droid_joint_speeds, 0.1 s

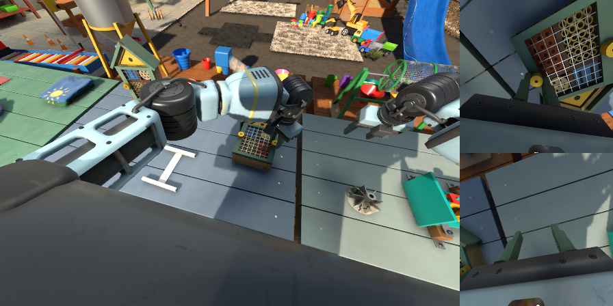R joints 103 47 -75 88 -114 79 43, 635 -312 138, 35 -3 -94, -6 -100 1, 59. L joints 109 -5 -93 55 -95 83 -163, 571 -53 77, 0 0 -100, 68 74 0, 23. Torso joints 399. Base. Head 15 56. Camera 185 19 531, 54 15 -83, 26 -97 0

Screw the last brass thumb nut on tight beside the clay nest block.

[0.00, 0.00, 0.00, 0.00, 0.00, 0.00, 0.00, 0.46, 0.00, 0.00, 0.00, 0.00, 0.00, 0.00, 0.00, 1.00, 0.000, 0.000, 0.000, 0.00, 0.00, 0.00]
